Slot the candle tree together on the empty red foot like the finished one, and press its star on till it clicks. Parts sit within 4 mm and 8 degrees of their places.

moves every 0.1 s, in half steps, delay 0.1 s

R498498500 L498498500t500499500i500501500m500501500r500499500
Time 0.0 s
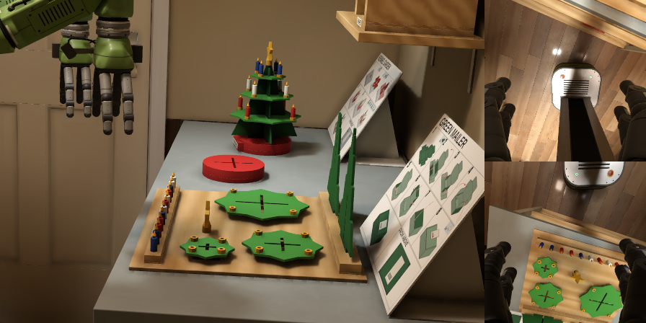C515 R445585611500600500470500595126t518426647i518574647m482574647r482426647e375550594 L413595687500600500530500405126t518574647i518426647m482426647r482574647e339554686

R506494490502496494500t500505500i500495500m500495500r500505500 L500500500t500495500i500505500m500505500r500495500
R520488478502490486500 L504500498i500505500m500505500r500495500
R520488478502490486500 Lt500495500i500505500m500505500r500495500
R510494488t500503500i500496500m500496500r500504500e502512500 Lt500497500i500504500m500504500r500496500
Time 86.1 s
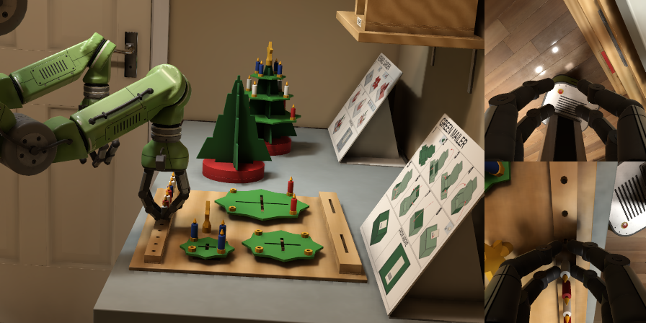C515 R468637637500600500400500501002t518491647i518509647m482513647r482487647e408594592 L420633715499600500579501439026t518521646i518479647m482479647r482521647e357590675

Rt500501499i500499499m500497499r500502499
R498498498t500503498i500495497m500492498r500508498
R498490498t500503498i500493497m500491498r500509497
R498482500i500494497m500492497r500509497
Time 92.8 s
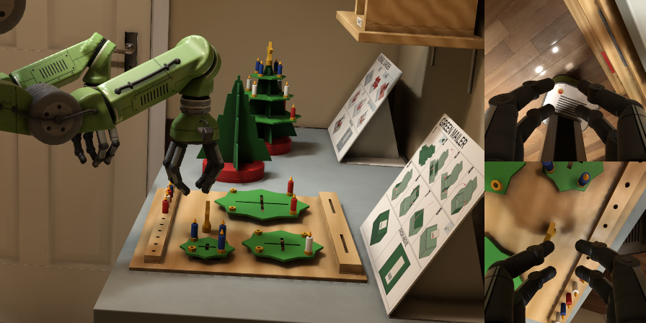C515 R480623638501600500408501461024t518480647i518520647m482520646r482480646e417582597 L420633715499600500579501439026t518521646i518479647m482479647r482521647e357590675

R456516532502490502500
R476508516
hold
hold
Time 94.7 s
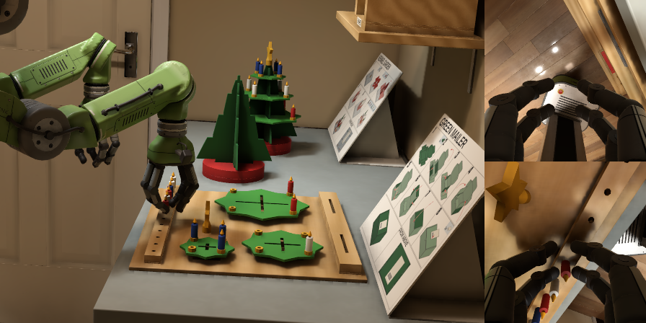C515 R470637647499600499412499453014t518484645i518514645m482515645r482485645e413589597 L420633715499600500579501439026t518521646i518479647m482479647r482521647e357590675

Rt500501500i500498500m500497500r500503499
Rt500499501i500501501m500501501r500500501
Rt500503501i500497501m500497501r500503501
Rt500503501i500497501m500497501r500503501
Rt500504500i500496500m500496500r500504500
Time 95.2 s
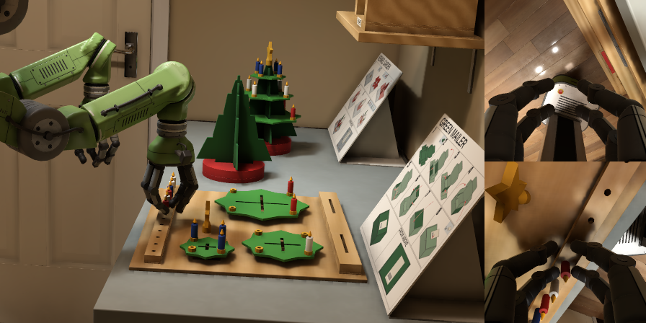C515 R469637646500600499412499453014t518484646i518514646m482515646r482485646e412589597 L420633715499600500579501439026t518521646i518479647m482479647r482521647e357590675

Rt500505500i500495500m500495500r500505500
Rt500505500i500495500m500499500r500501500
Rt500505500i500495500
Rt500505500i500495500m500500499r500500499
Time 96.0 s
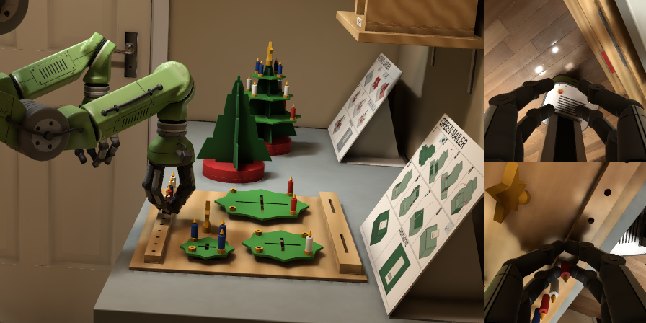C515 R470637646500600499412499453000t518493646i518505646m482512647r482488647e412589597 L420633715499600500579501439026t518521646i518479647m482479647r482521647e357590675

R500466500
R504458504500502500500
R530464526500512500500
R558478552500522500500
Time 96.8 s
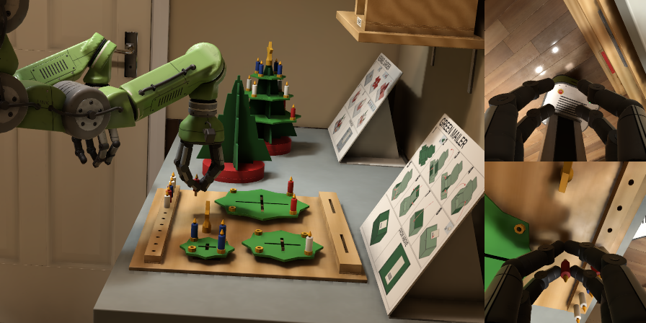C515 R486629664499600499403498474000t518493646i518506646m482512647r482487647e428582612 L420633715499600500579501439026t518521646i518479647m482479647r482521647e357590675

R564502588502530498500
R562502584502528498500
R552500568502524496500
R536500546504518496500
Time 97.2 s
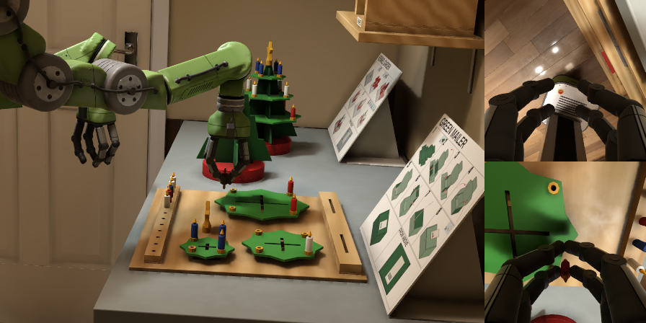C515 R499630682498600498400498495000t518493646i518506646m482512647r482487647e443573628 L420633715499600501579501439026t518521646i518479647m482479647r482521647e357590675

R516500522
hold
hold
hold
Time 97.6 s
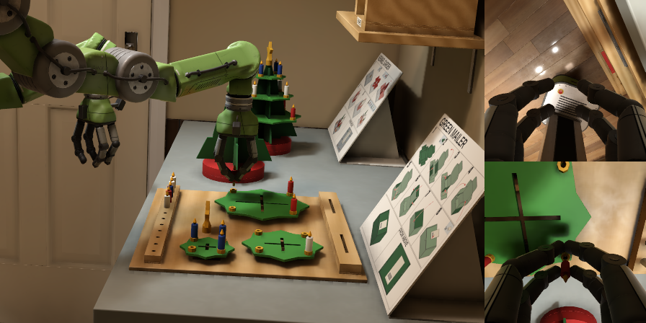C515 R503630687500600500400500500000t518493646i518506646m482512647r482487647e447568633 L420633715499600500579501439026t518521646i518479647m482479647r482521647e356590675

hold
R500508500
R500516500500500502500
R498518500
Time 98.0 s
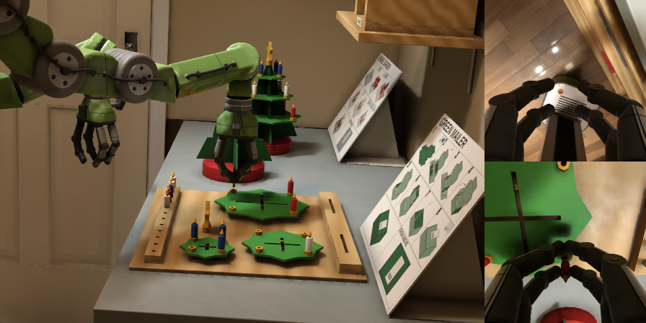C515 R503631687500600500400500500000t518493646i518506646m482512647r482487647e447569633 L420633715499600500579501439026t518521646i518479647m482479647r482521647e357590675

R498514498
R498508498
hold
hold
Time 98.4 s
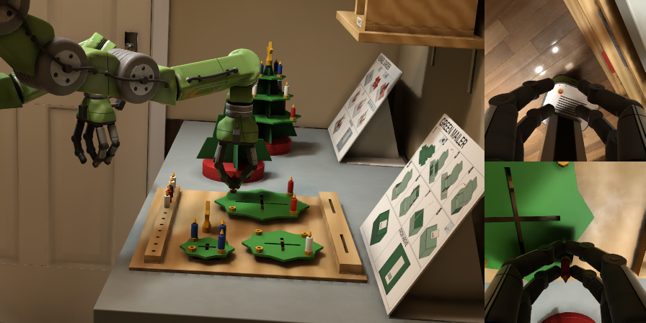C515 R503634687499600500400499500000t518493646i518506646m482512647r482487647e448569633 L420633715499600500579501439026t518521646i518479647m482479647r482521647e357590675

hold
hold
R498500496
Rt500498500i500501500m500496498r500504498
R498502498t500493501i500508501m500502499r500498499
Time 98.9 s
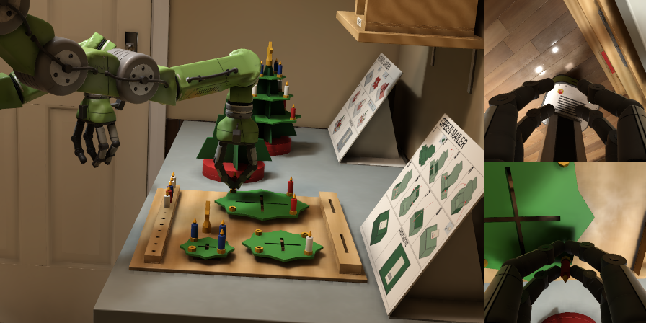C515 R503634687499600500400499500000t518493646i518506646m482512647r482487647e448569633 L420633715499600500579501439026t518521646i518479647m482479647r482521647e357590675

Rt500489501i500512501m500506500r500494500
Ri500511501m500507500r500494500
R498492498r500495500
R498474496t500498500m500502500
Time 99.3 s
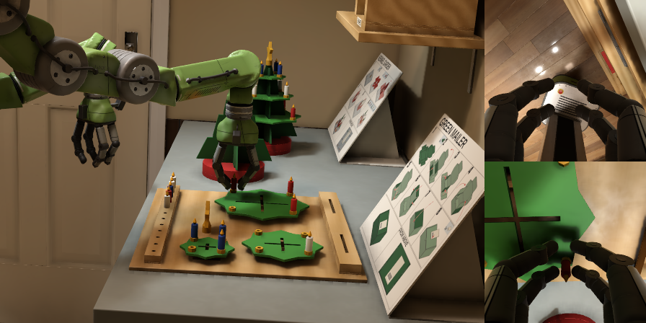C515 R503635687499600500400499500017t518483647i518516647m482517647r482483647e448569633 L420633715499600500579501439026t518521646i518479647m482479647r482521647e357590675

R496458492t500498500i500502500m500501500
R482452472t500499500
R464456450
R440472434500500500500
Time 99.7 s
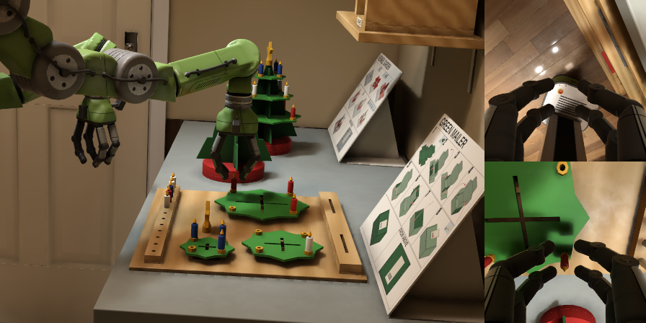C515 R502628685499600500400499500023t518480647i518519647m482519647r482481647e446569631 L420633715499600500579501439026t518521646i518479647m482479647r482521647e357590675

R422486428t500499500i500501500m500501500r500499500
R410498426
R408504430
R412512430
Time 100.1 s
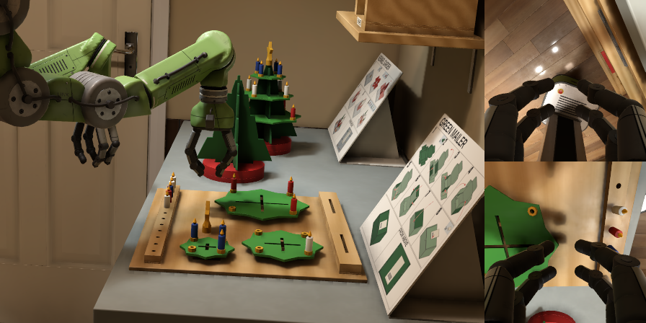C515 R487624671500600501400500501024t518480647i518520647m482520647r482480647e432580618 L420633715499600500579501439026t518521646i518479647m482479647r482521647e357590675

R420516434
R436516446
R456514460e462508464
R476508478498500500500e480500482
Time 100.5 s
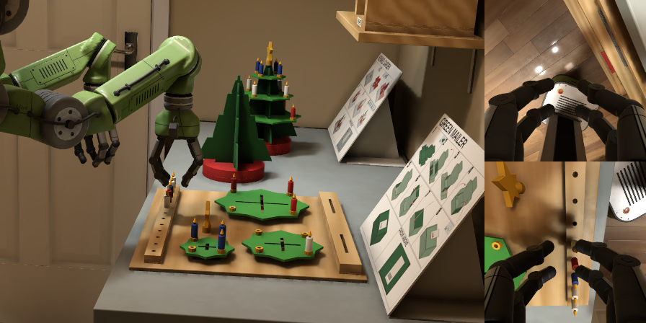C515 R470626657500600501400500501025t518480647i518520647m482520647r482480647e418586605 L420633715499600500579501439026t518521646i518479647m482479647r482521647e357590675

R492502492498500500500e494498496
Re502498502
hold
R498502500
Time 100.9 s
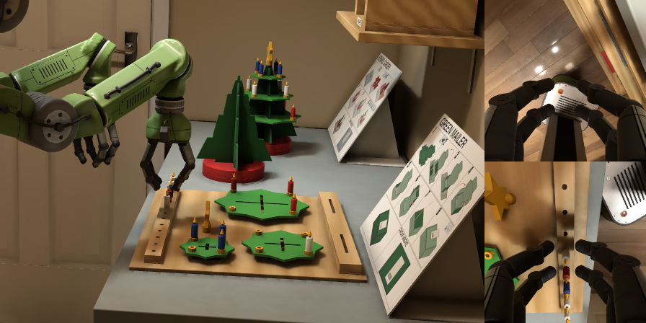C515 R468627655500600500400500500025t518480647i518520647m482520647r482480647e415586602 L420633715499600500579501439026t518521646i518479647m482479647r482521647e357590675

R498512500
R498524500t500501500i500499500m500499500r500501500
R498532500t500502500m500498500
R498534500t500503500i500497500m500497500r500503500
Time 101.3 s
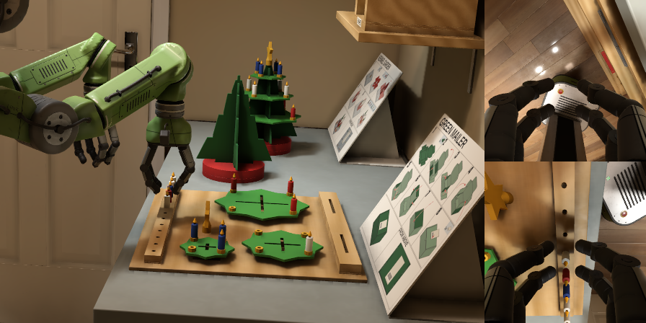C515 R468630655500600500400500500025t518480647i518520647m482520647r482480647e415588602 L420633715499600500579501439026t518521646i518479647m482479647r482521647e357590675

R500532500498500500500t500504498i500494498m500494498r500505498
R498526498t500501500i500498500m500498500r500502500
R498514498
R498504498502500500500
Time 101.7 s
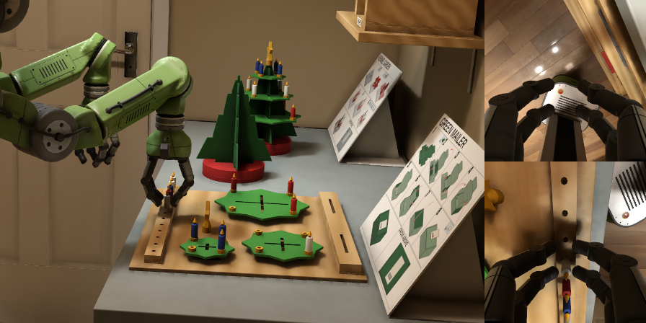C515 R468637655499600499400499500016t518483646i518516646m482516646r482484646e415591602 L420633715499600500579501439026t518521646i518479647m482479647r482521647e357590675

Rm500501500
Rt500503500i500497500m500497500r500503500
Rt500505500i500494500m500494500r500505500
Rt500505500r500505500
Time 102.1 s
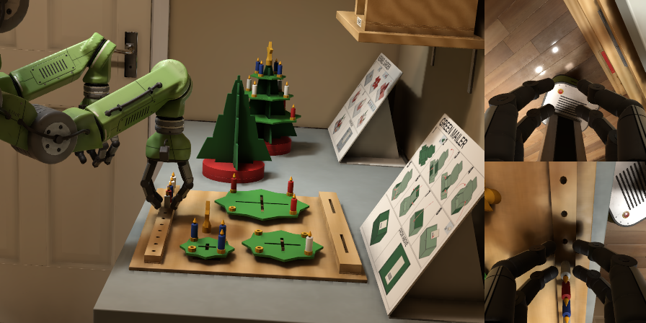C515 R467637655499600500400499500018t518483647i518517647m482517647r482483647e415592602 L420633715499600500579501439026t518521646i518479647m482479647r482521647e357590675

Rt500505500i500494500m500494500r500505500
Rt500505500i500494500m500499500r500501500
Rt500505500i500494500
Rt500505500i500494500
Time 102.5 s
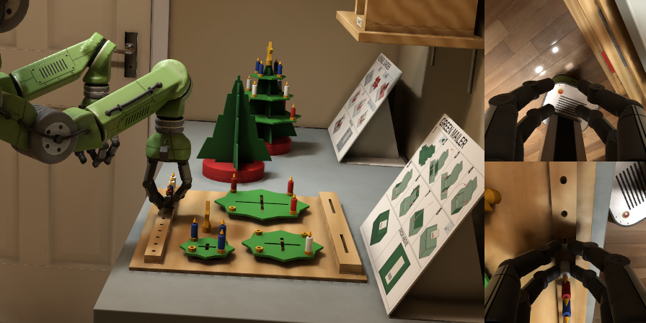C515 R468637655499600500400499500004t518489647i518510647m482513648r482486647e415592602 L420633715499600500579501439026t518521646i518479647m482479647r482521647e357590675

Rt500501500i500498499m500496499r500503499
Rt500503498i500494497m500491497r500509497
R500492498t500504497i500493496m500490496r500510496
R500482498m500490496
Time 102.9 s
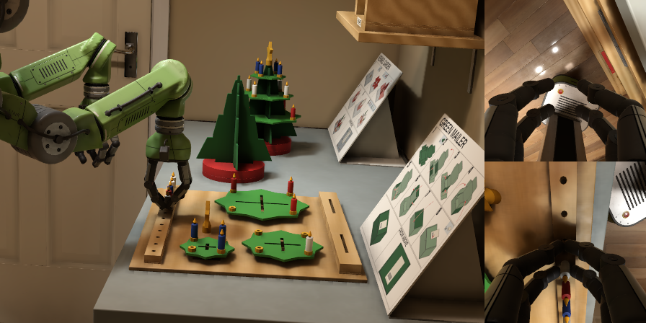C515 R467637655499600500400499500000t518492647i518506647m482512647r482487647e415592602 L420633715499600500579501439026t518521646i518479647m482479647r482521647e357590675

R500468498t500502499i500496498m500493497r500506498
R504458496
R526456484
R554462468
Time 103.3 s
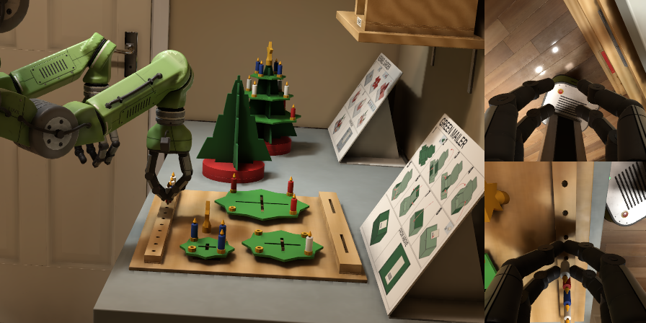C515 R468632655499600500400499500000t518492646i518505646m482512647r482487647e415589602 L420633715499600500579501439026t518521646i518479647m482479647r482521647e357590675

R574466458
R586468454
R590474454
R592484454
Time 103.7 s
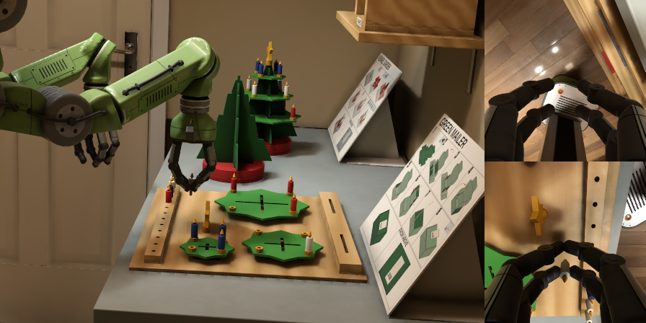C515 R483624647499600500400499500000t518492646i518505646m482512647r482487647e423583603 L420633715499600500579501439026t518521646i518479647m482479647r482521647e357590675

R594496454t500502499i500497499
R594504456
R594510454
R592514452i500497498
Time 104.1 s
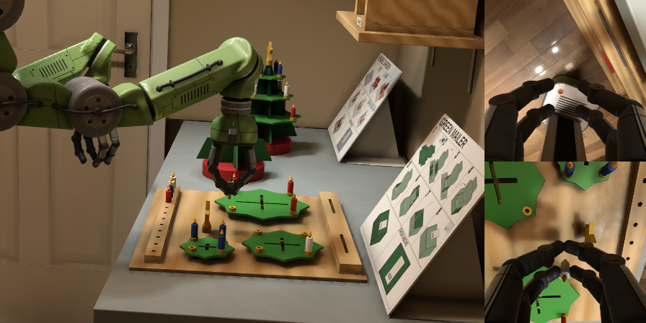C515 R503623637498600500400498500000t518492646i518505646m482512647r482487647e437578604 L420633715499600500579501439026t518521646i518479647m482479647r482521647e357590675

R592516452
R590518452
R588518454
R582518458
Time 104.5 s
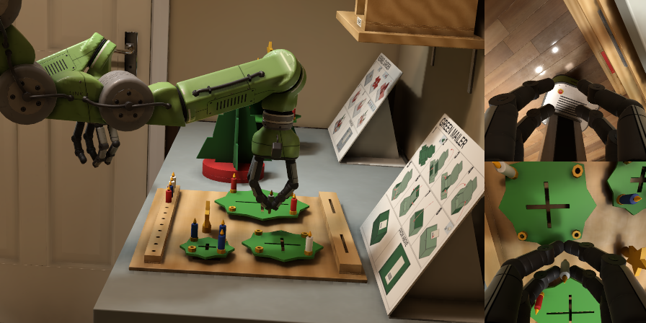C515 R523627627498600500400498500000t518492646i518506646m482512647r482487647e452574602 L420633715499600500579501439026t518521646i518479647m482479647r482521647e357590675

R566512466i500496499
R544508478
R520504492
hold
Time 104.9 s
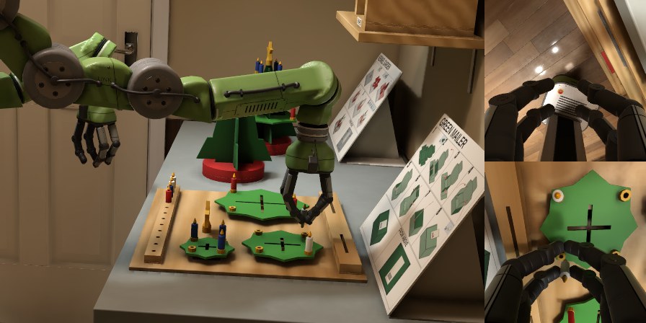C515 R538630620498600500400498500000t518492646i518505646m482512647r482487647e464567600 L420633714499600500579501439026t518521646i518479647m482479647r482521647e356590675

R496498500
R496498500
hold
hold
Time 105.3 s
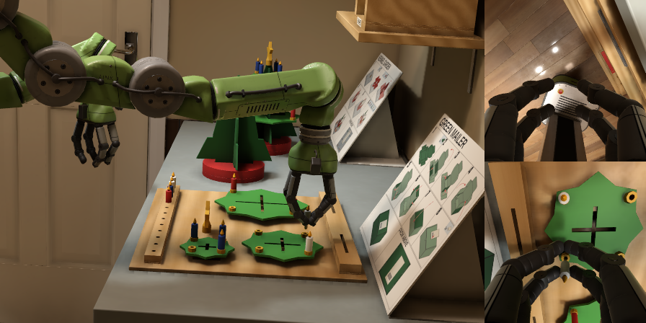C515 R539630619499600500400499500000t518492646i518505646m482512647r482487647e464567600 L420633715499600500579501439026t518521646i518479647m482479647r482521647e356590675

hold
R496498502
R496498502
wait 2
R496504500502500496500
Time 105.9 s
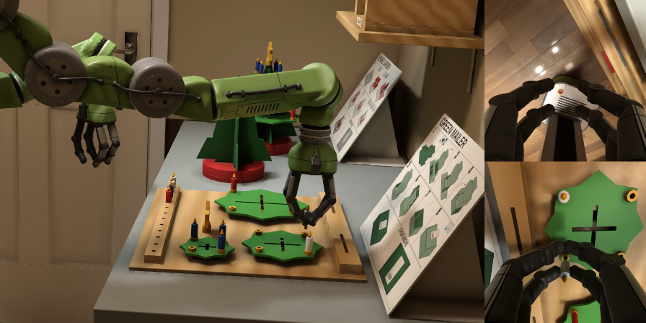C515 R539630620499600500400499500000t518492646i518505646m482512647r482487647e464568600 L420633715499600500579501439026t518521646i518479647m482479647r482521647e356590675

R494512500504500494500
R494514498
R498510498
R498508500
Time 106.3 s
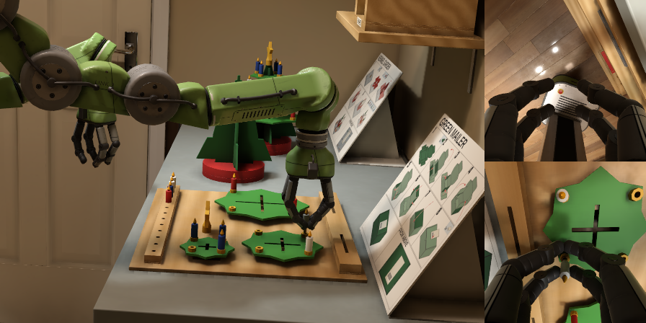C515 R538632620502600501400502500000t518492646i518505646m482512647r482487647e462571600 L420633715499600500579501439026t518521646i518479647m482479647r482521647e357590675

R498508500
R498506500
hold
R496498500
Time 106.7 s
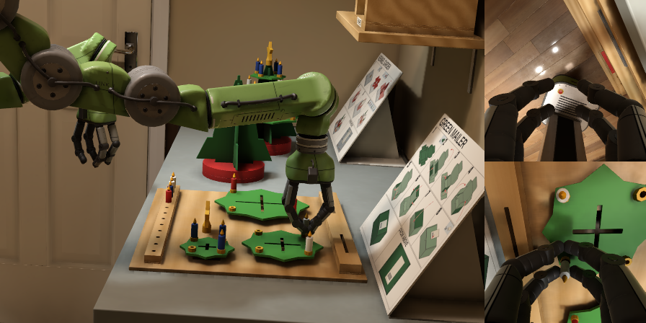C515 R539634620502600502400502501000t518492646i518505646m482512647r482487647e462571600 L420633715499600500579501439026t518521646i518479647m482479647r482521647e357590675

hold
hold
hold
R498500500t500500499i500500499m500496498r500504498
R498502500t500494500i500507500m500502499r500499499
